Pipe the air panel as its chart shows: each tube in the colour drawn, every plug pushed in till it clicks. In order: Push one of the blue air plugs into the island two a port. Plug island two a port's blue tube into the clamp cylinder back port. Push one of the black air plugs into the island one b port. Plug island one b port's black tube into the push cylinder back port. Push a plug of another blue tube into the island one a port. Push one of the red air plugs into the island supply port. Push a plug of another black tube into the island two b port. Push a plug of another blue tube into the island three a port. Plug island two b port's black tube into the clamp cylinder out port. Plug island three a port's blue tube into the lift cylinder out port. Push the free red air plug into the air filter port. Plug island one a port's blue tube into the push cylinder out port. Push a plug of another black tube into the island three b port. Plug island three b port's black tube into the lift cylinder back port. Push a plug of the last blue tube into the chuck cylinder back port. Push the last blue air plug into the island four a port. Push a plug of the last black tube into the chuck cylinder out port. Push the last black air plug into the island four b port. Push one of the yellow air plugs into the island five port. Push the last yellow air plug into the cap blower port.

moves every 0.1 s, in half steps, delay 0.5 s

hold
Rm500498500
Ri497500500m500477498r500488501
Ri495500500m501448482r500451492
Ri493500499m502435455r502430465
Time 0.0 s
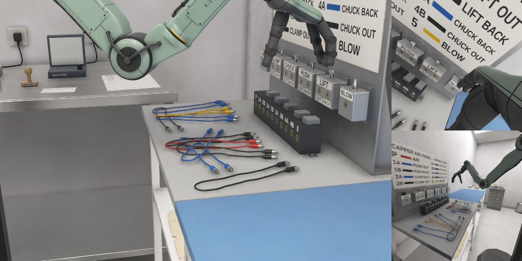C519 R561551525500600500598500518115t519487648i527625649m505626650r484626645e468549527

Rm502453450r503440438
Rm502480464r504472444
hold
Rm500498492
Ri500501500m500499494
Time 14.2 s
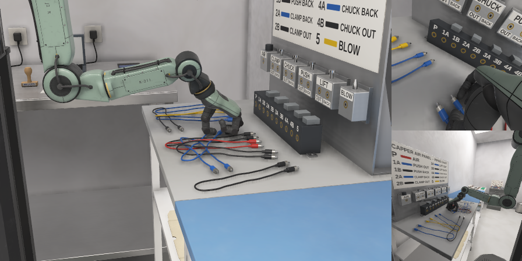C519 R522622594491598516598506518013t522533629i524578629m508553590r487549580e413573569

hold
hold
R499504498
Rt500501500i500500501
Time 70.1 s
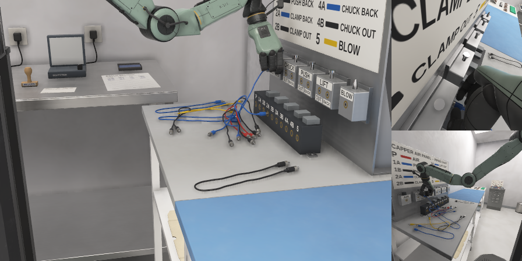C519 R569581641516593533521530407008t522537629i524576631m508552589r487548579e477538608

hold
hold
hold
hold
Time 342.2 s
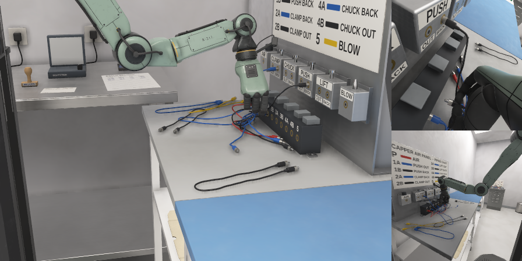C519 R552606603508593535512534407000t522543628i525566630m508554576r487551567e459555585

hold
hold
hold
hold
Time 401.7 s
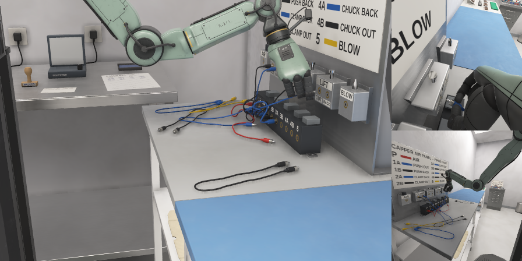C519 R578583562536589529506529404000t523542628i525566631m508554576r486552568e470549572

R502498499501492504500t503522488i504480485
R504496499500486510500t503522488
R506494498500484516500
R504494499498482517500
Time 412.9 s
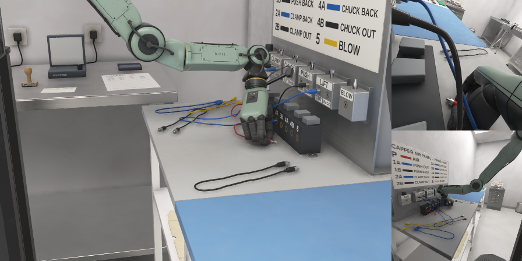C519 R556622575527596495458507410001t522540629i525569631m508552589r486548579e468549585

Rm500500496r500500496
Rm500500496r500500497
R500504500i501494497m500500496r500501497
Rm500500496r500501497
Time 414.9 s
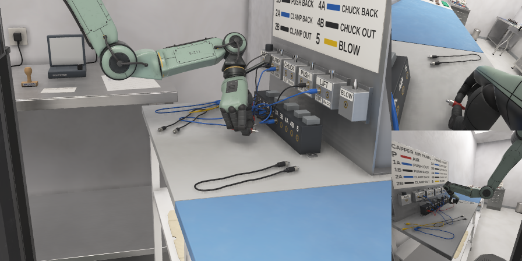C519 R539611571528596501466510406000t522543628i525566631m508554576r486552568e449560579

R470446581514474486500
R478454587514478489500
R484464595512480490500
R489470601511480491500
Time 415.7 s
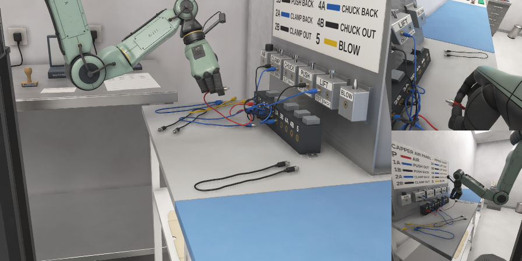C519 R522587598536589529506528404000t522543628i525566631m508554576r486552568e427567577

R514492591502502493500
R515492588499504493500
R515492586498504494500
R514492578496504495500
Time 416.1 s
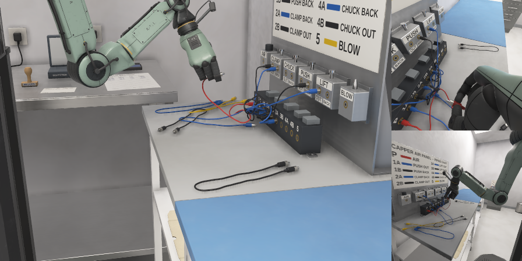C519 R520581621537585538518534408000t522543628i525566631m508554576r486552568e428566582

R513494567495502497500
R507496538
R502498512
R499498498502500499500
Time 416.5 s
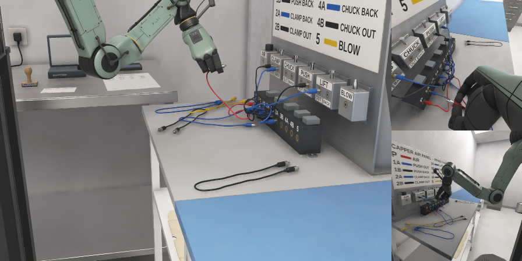C519 R523579641542583537517532407000t522543628i525566631m508554576r486552568e435563592

hold
hold
hold
R519500523499500506500
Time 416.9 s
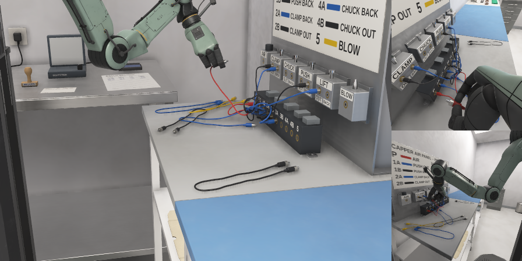C519 R526578652544583533517529406000t522543628i525566631m508554576r486552568e439558602

R538498544499500511500
R551496557498498514500
R555498561498498517500
R556498557498498517500
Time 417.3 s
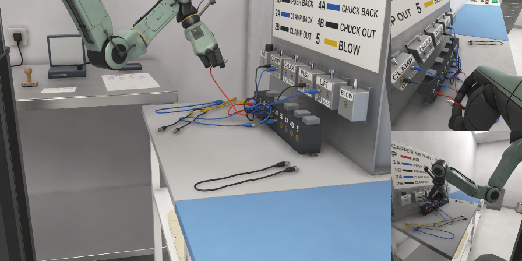C519 R526578652545583534517530406000t522543628i525566631m508554576r486552568e439558602

R556502547498498514500
R554506539500498513500
R554506531500498513500
R548508525500498510500
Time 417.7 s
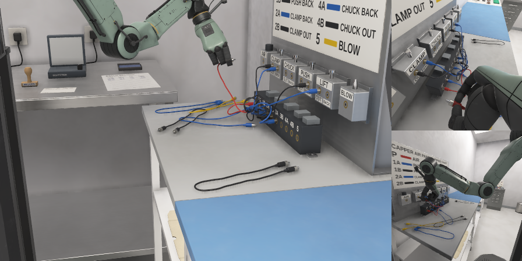C519 R534578662537587533515530406000t522543628i525566631m508554576r486552568e447552610

R543510519499498506500
R536510512
R528508509
R515506503
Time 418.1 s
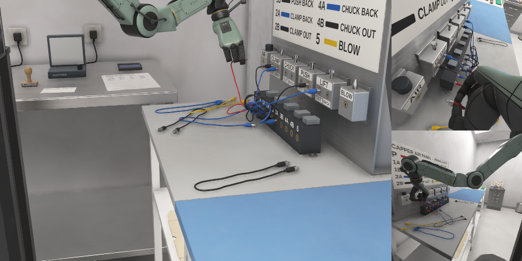C519 R545580672527591532512530405000t522543628i525566631m508554576r486552568e461537622

hold
R501498502
hold
hold
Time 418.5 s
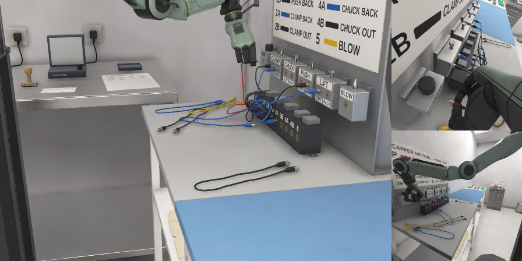C519 R554582676523592531512529405000t522543628i525566631m508554576r486552568e471524627

hold
R503498500
R507496502500502500500
R510496502
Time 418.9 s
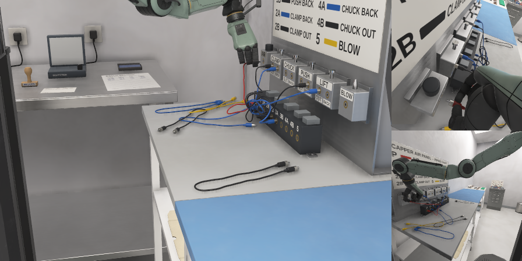C519 R556582676523592532512530405000t522543628i525566631m508554576r486552568e472522628

R510498502500502500500
R510498502
R510498502
R508498501
R508498501
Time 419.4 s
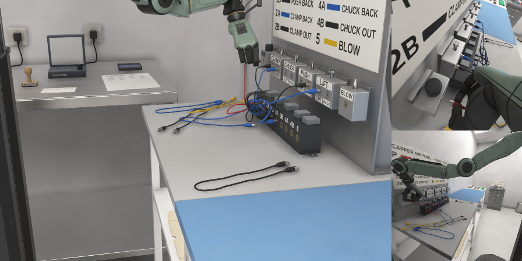C519 R557582677523592532512530405000t522543628i525566631m508554576r486552568e473521628

R507498502
hold
hold
hold
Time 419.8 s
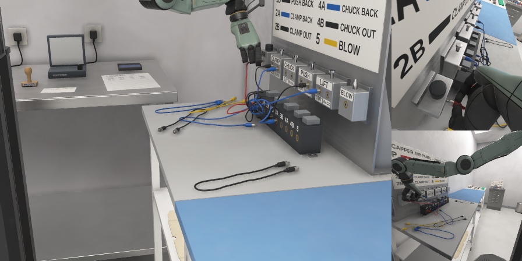C519 R559582677523592531511530405000t521543628i525567631m508554576r486552568e475517629

hold
hold
hold
R507498502
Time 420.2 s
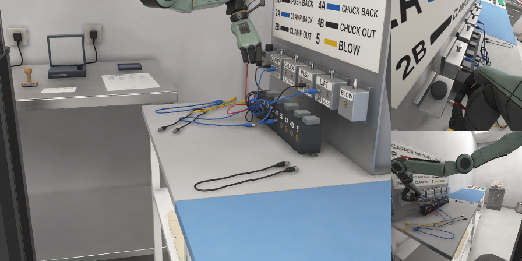C519 R559582677523592531511530405000t521543628i525567631m508554576r486552568e475516630

R511496504
R514496504
R517498505
R519498505
R522496505
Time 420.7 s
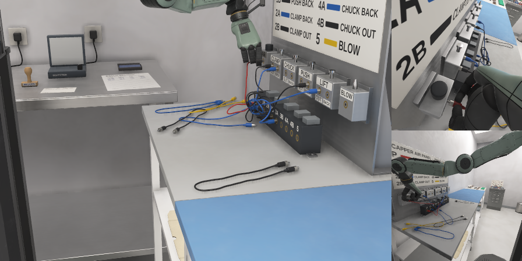C519 R559582677523592531511530405000t521543628i525567631m508554576r486552568e475516630

R526498507
R529498507
R525498506
R523498507
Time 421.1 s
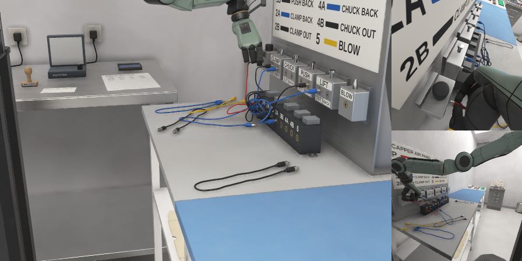C519 R560582677523592531511529405000t520543628i525567631m508554576r486552568e477513631

R522498505
hold
hold
R511498504
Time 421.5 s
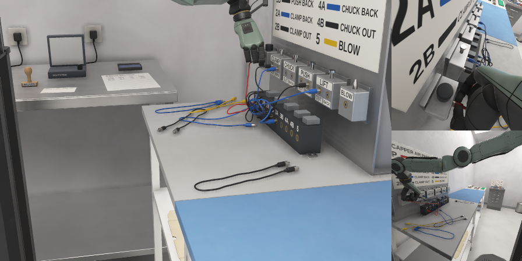C519 R562582677523592531511529405000t518544628i525567631m508554576r486552568e479507632

R501498502t507518491i504481488
R498498501t503508497i502491496
R500498500t499500500i499500500
Ri500501500
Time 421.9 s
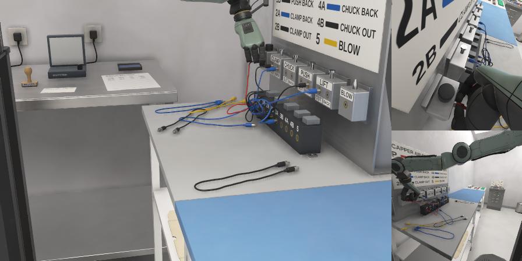C519 R562582678523592531510529405000t517544627i525567631m508554576r486552568e480503633

Rt499499499
Ri500500499
Rt500498499i500501499
Rt502494500i499507499m500499503r500499502
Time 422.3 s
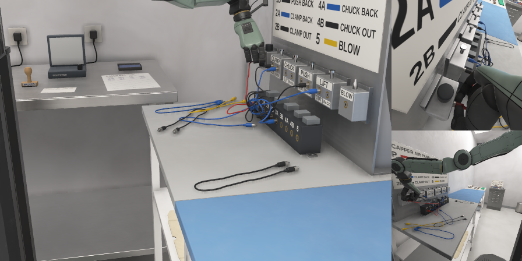C519 R562582677524592531511530405000t518544628i525567631m508554576r486552568e478512631

Rt504492501i499508499m500499507r500498506
Rt504496501i499506500m500500507r500499506
Rt504500501i500501500m500500507r500499507
Rm500499506r500499506
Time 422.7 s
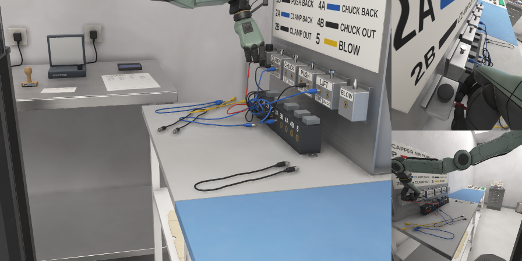C519 R562581678524592531511530405001t516542628i525569631m508554576r486552568e478511631

Rm500499505r500498505
hold
Rm500500502
Ri500499500
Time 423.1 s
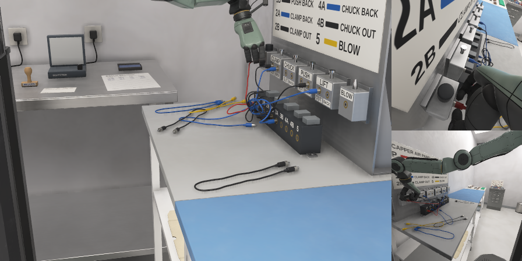C519 R562581678523592531511530405011t520535628i523577630m508553582r486550573e478511631

R493488498
R483474495t500503499i500496499m500500498r500501498
R471478490t500499500i499500500m499500500r501500500
R462488485502500499500t500500501i500501500
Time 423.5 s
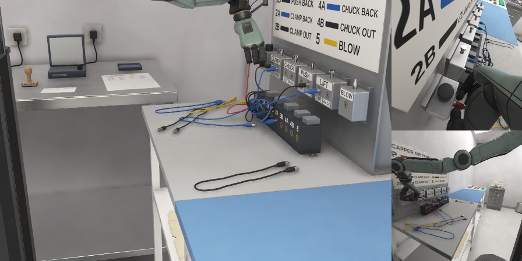C519 R562581678523592531511530405008t522537628i524576630m508552589r486548579e478511631

R457494481t500499501
R452496479500500497500m500500501r500500501
R444502476502502496500
R437508473503502495500
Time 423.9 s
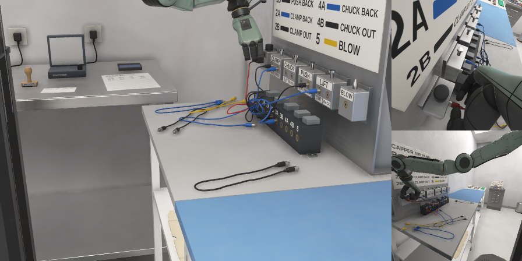C519 R560578677524592532511530405006t522538628i524574630m508552588r486549578e476515630

R436510469503500495500
R434518453502500493500
R434530435501502492500
R446542417496504495500
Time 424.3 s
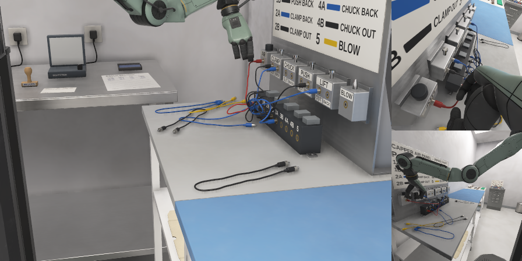C519 R550576673526591533511531405007t522537629i524575630m508552590r487548580e468529625

R465552405490504500500
R480556398484504505500
R484558397481504508500
R484558400479504509500
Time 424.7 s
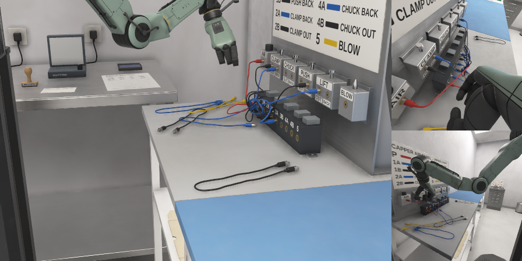C519 R536579664531589535513532406007t522537629i524576630m508552590r487548580e456545616

R481556400479504509500
R476552409482504509500
R473548422486502508500
R477542446489502509500
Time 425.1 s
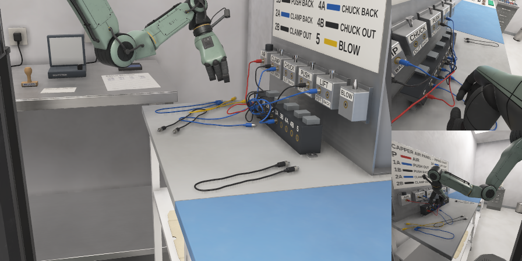C519 R529590642531591526510525404007t522537629i524576630m508552590r487548580e445556602

R485536469491502508500
R494522487
R497508497498500501500
hold
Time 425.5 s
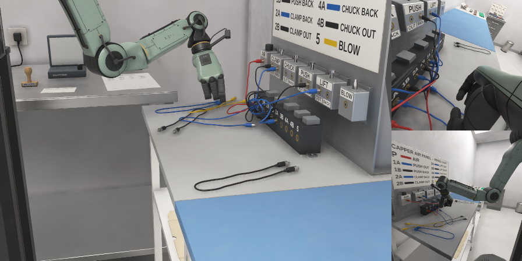C519 R524602621525596513506512401008t522537629i524576630m508552590r487548580e439562592

hold
R513510500497500505500
R526524500493500511500
R535532502490500513500
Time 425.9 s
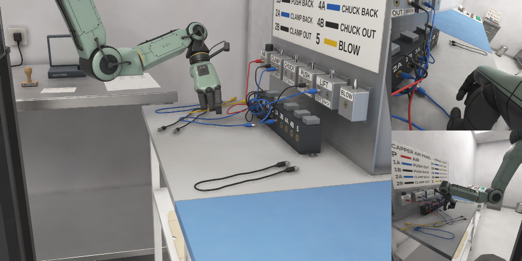C519 R521609614521597508505507400008t522537629i524576630m508552590r487548580e436563588

R538536503490500513500
R528534500493500511500
R514530499498500507500
R506522498
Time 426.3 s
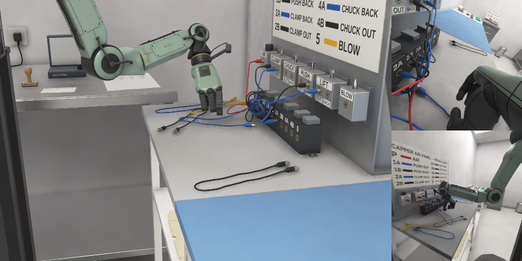C519 R522611614518598506505506400008t522537629i524576630m508552590r487548580e437563589

R503518500
hold
hold
hold
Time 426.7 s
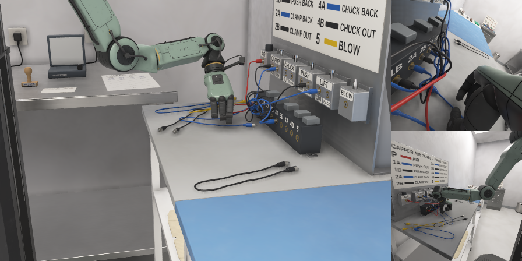C519 R529619614509600500505500400008t522537629i524576630m508552590r487548580e447558595

hold
R499502498
R499504498t500501500i500499501
Rt500505500i500496500
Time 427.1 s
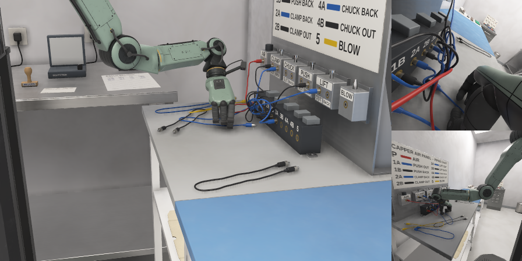C519 R529622614508600500505500400007t522537629i524576630m508552590r487548580e449557596

R500504500t500504500i500495500
Rt500503500i500495500
Rt500502500i500496500
Ri500496500
Rt500502500i500496500
Rt500503501i500496501
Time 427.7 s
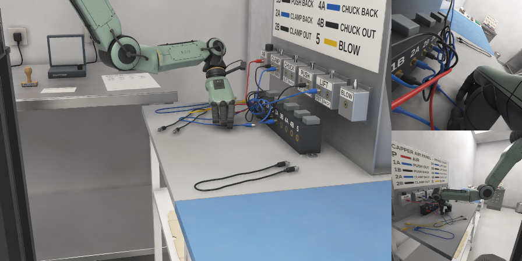C519 R529622614509600500505500400004t522540629i524573630m508552590r487548580e448557596

Rt500503501i500496501
R500504500t500504501i500496501
Rt500504500
Rt500504500i501495499
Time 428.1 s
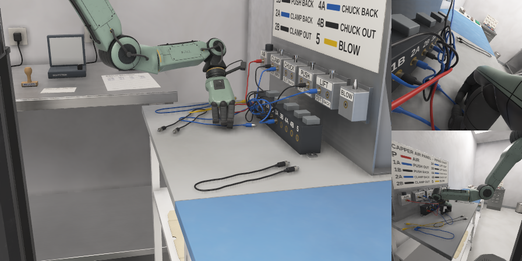C519 R529622614509600500505500400000t522543628i524568630m508552590r487548580e448557596

Rt500504500
Rt500500499i500499500
Rt500504498i500496498m500500499r500500499
R500504500t501507496i501493496m500500496r500500496
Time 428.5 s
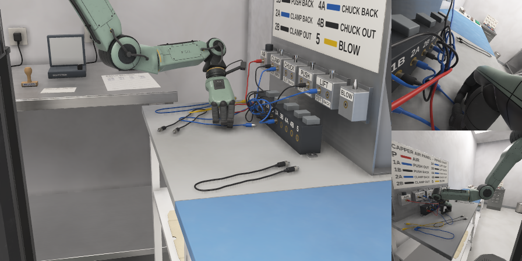C519 R530622614509600500505500400000t522547629i525564631m508552590r487548580e448557596

Rt501510495i502491495
Rm500500496r500500496
Rm500500496r500500497
Rm500500496r500500497
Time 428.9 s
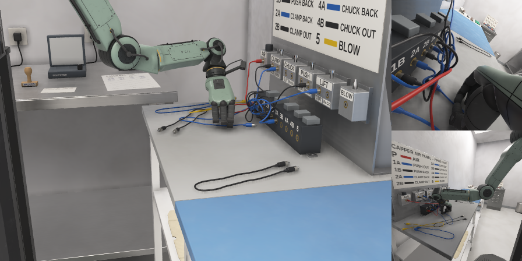C519 R530622614509600500505500400000t522547629i525564631m508552590r487548580e448557596

R500504500m500500496r500500497
R497502500t501509495m500500496r500501497
R489500496t501508496i501492496m500500496r500501497
R480496491497500500500t501507496i501493496m500500497r500501497
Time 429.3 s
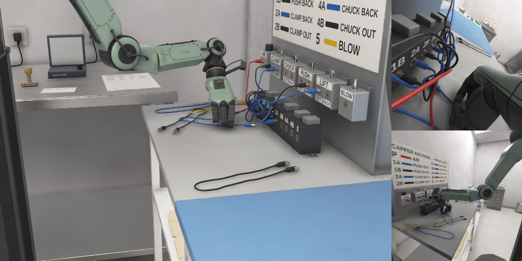C519 R529622614509600500505500400000t523547629i526563631m508552585r487548575e448557596

R467494485t500506497m500501497r500501497
R459494481i500494497
R455496480m500501498r499502499
R457498481i501495497r499502499
